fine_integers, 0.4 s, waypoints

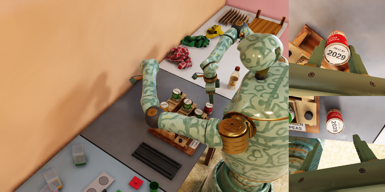R 328 -184 130, -23 -9 -97, 39 -92 0, 65. L 594 48 150, 0 0 -100, 49 -87 0, 44. Base. Camera 38 891 1142, 41 -59 -70, -81 -58 2
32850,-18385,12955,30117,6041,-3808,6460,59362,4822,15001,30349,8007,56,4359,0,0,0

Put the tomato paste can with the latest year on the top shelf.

32832,-18389,12960,30116,6042,-3798,6460,54361,2632,22777,29740,10086,44,3349,-2,-1,1
